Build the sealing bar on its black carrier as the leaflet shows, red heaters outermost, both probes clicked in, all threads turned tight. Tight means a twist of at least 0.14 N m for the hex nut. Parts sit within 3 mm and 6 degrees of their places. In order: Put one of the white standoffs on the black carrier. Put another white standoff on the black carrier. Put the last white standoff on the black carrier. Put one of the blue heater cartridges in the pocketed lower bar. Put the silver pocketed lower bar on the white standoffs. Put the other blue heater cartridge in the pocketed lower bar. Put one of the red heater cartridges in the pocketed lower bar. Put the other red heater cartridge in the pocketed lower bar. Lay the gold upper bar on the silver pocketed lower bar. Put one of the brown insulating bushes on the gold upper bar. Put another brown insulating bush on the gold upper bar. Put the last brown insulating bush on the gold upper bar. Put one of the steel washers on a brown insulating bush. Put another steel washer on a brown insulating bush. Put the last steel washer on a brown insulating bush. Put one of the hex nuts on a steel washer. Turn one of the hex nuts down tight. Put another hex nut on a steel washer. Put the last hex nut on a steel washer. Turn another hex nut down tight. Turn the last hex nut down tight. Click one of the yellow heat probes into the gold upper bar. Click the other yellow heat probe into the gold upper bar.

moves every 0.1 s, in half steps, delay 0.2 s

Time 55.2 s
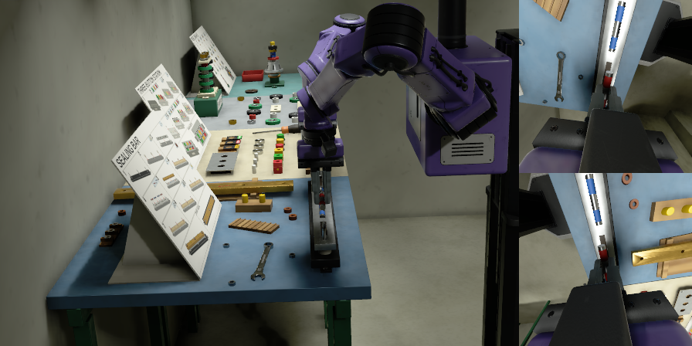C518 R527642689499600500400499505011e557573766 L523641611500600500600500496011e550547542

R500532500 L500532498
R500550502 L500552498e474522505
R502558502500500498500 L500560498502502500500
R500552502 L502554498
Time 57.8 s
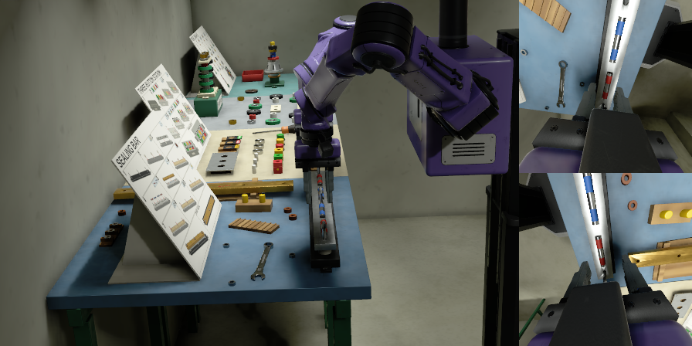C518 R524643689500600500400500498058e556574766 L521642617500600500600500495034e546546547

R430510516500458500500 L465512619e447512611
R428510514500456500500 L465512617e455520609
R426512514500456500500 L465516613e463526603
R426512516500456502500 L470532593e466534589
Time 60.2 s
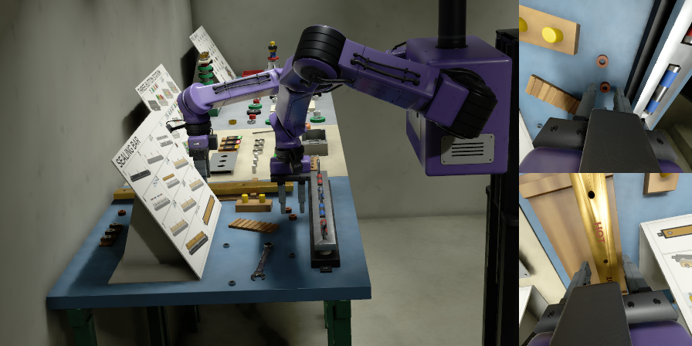C518 R451659704501600500497500400058e529595731 L508664657500600500600500495034e524560590

hold
R500510500502502502500 L500508500
R500522498 L500516500
R500530498 L500522500
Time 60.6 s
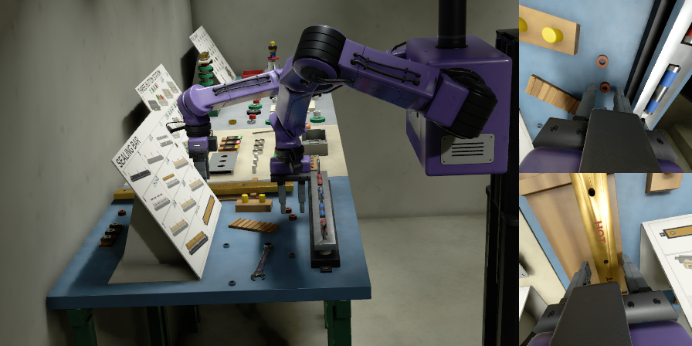C518 R450659704500600500497500400058e530596731 L508664657500600500600500495034e524560590

R498528498 L500522500498498500500
R500520500 L500516500
hold
hold
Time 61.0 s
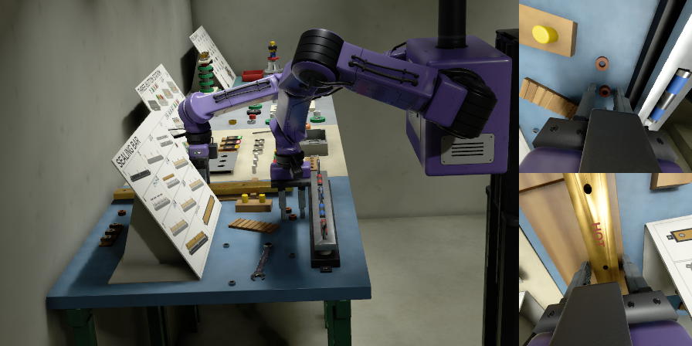C518 R450664704500600500497500400058e529598730 L508668657500600499600500496034e523562592

R500498500
hold
R500500500500500500480 L500498500500500500481
R500500500
hold
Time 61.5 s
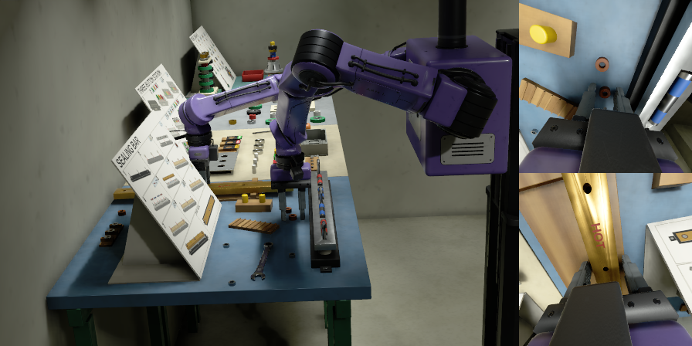C518 R450665704500600500496500400055e530598730 L508668657500600499600500496034e523562592

hold
R500500500500500500494
L500500500500500500495
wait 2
R500486500 L500488500
R500470500 L500472500
R500434500 L500442500
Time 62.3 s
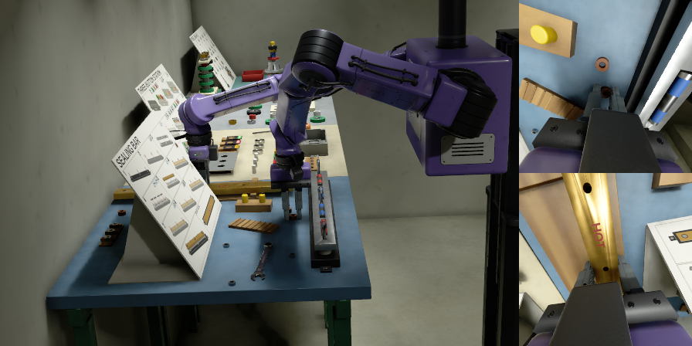C518 R450665704500600500496500400044e529598730 L508668657500600499600500496019e523562592

R502408496e502464514 L498420494e515462470
R508396492500502502500e504462518 L485414474e515464452
R514412486500504502500 L467422453
R521438479500514502500 L448436431500500500500
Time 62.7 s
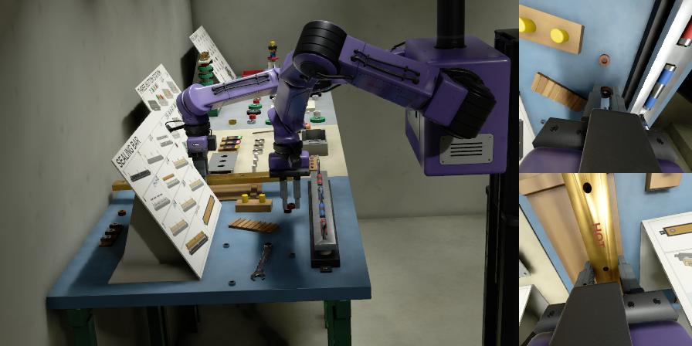C518 R450653704500600500496500400044e530592732 L507657656500600500600500496019e526555587

R531462471500524500500 L438446418
R545478463500534500500 L434454410
R555484453500538500500 L432454410e514502430
R561486448500538500500 L438458416
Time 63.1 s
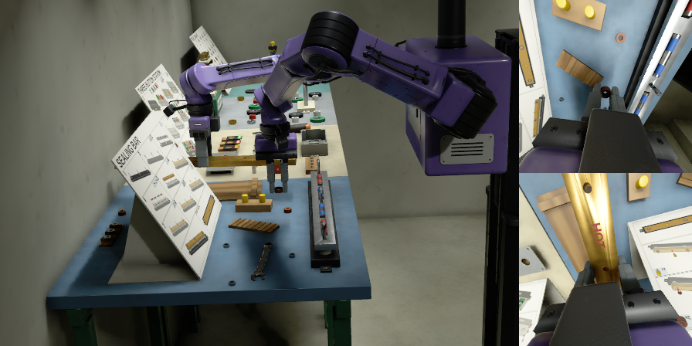C518 R454644701499600501487501401044e531588736 L499646645500600500600500496019e528552576

R563488446498538498500 L444462425
R563490446498540498500e508486516 L459472445
R565490446500540498500e508484512 L473480465
R565490446500540500500 L488490482
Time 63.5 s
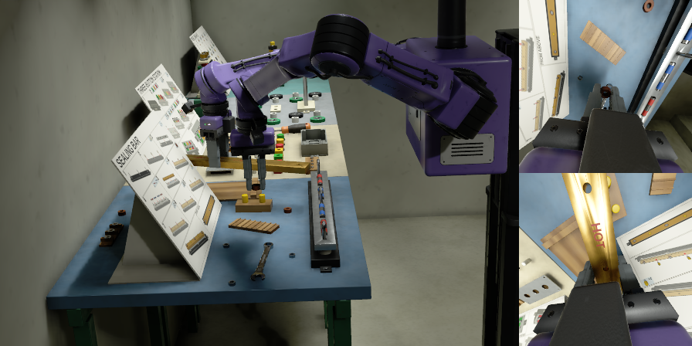C518 R465642692499600501460501408044e533584741 L487638629500600500600500496019e531552564

R565490446500540500500
R563488446498540498500
R563488446498540498500
R563490446498540500500
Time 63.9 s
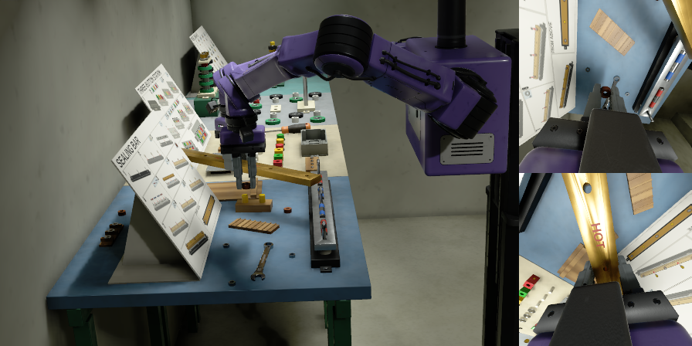C518 R478642681499600502433501426044e535579742 L483635624500600500600500496019e532552562

R565490446500540500500e500480492
R565490446500538498500e498478486
R563490444498538498500e495476480
R563490444498540500500e495472476
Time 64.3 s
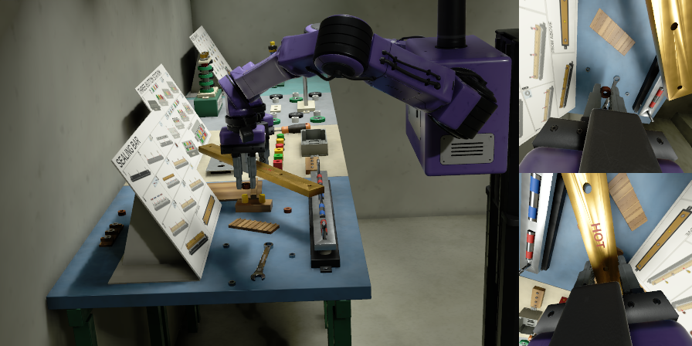C518 R490641671499600502414500448044e534574740 L483635624500600500600500496019e532552562

R563490446498540500500
R565490446500540500500
R563490446498538498500
R559490450500536498500
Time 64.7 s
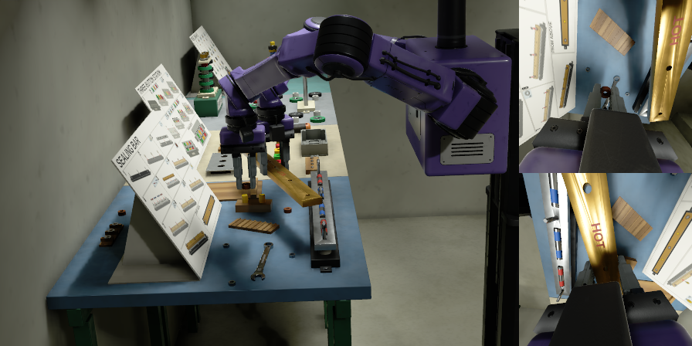C518 R500640662500600501404500472044e534570737 L483635624500600500600500496019e532552562

R553490457498532500500
R541492467500524500500e497484478
R527494479500514500500e498494486
R512494490e498498492
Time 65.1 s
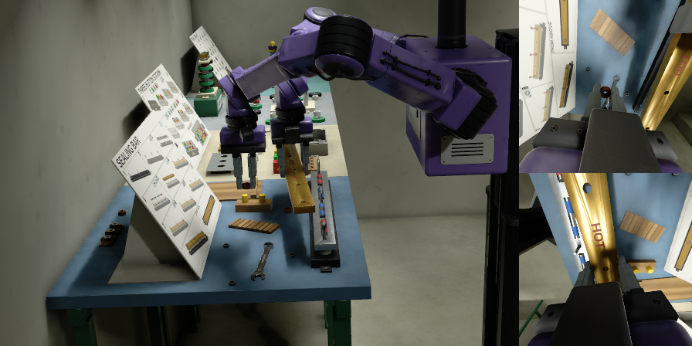C518 R511640653500600501400500498044e534563730 L483635624500600500600500496019e532552562

R504494496e500498498
Re502496502
hold
hold
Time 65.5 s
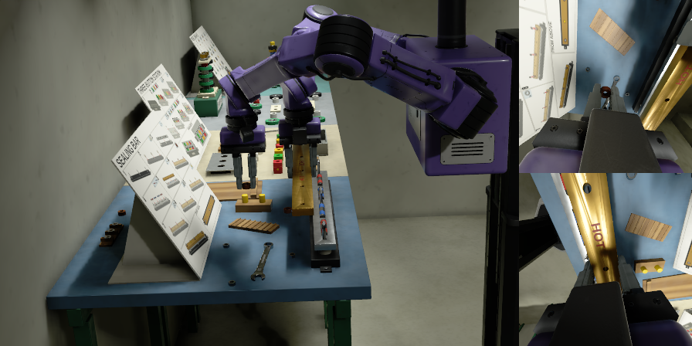C518 R515639650501600501400501504044e533563728 L483635624500600500600500496019e532552562

hold
hold
L502498500
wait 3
R512498500
R526502499498502500500
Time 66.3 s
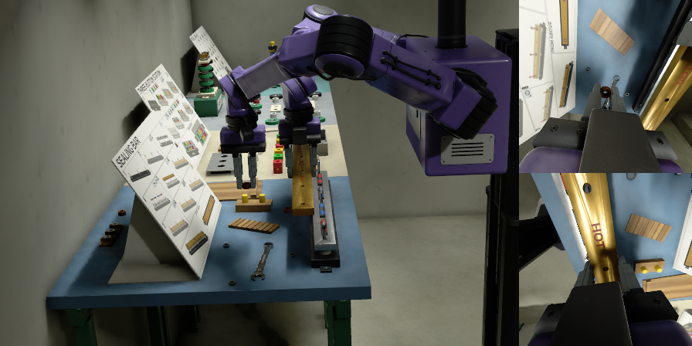C518 R515639650501600501400501504044e533563728 L483635624500600500600500496019e532552562

R544506499
R554510499
R546510499
R530510497
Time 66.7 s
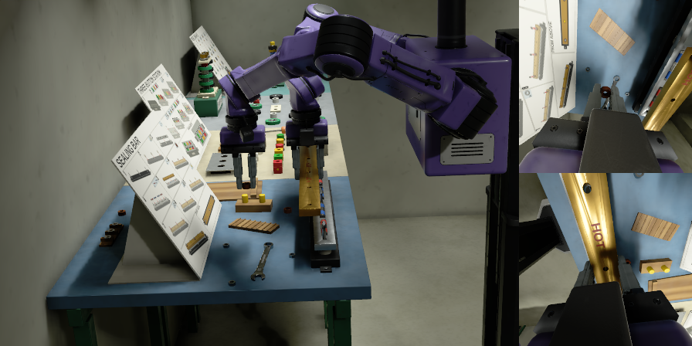C518 R520641650500600500400500505044e534562729 L483635624500600500600500496019e532552562

R512508498e496510500
R504510500e496512502
R502510500
R502510500
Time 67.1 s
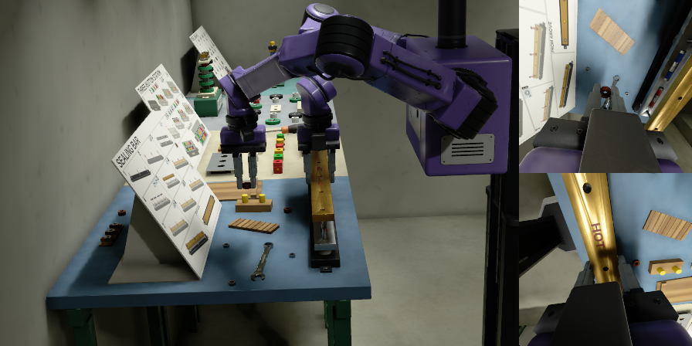C518 R525644649501600500400501505044e533563729 L483635624500600500600500496019e532552562

R502508500
R502506500
hold
hold
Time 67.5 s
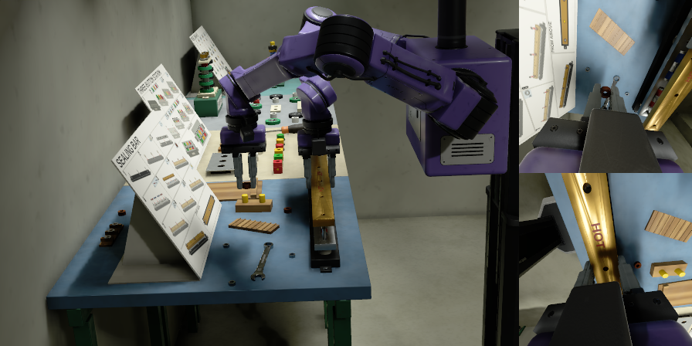C518 R525647649501600500400501505044e533564728 L483635624500600500600500496019e532552562

R500496500
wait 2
R502506500
R502518500
R502530502
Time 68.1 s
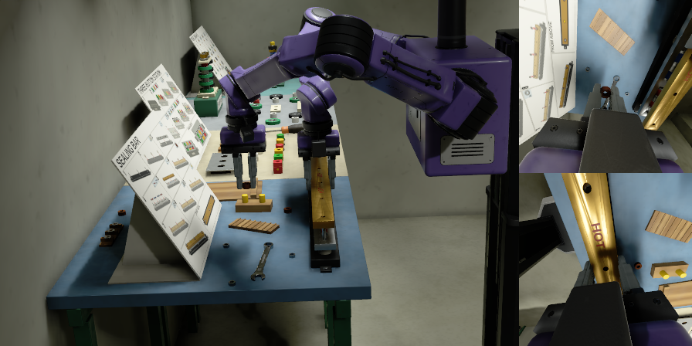C518 R525647649501600500400501505044e533564728 L483635624500600500600500496019e532552562

R500532500
R500526500e492522498
R502516500e494518500
R502506500e498508502
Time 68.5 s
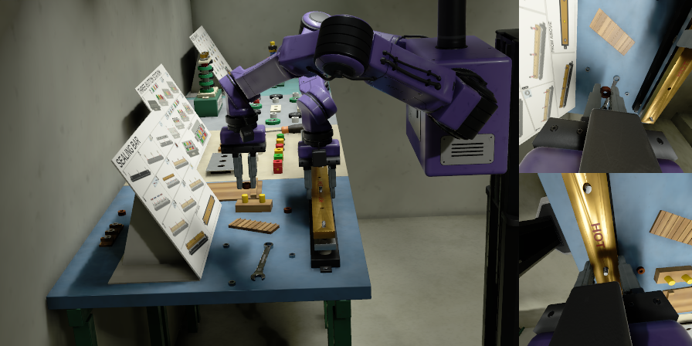C518 R525655650501600500400501505044e531568727 L483635624500600500600500496019e532552562

R500500500498500502500
hold
hold
hold
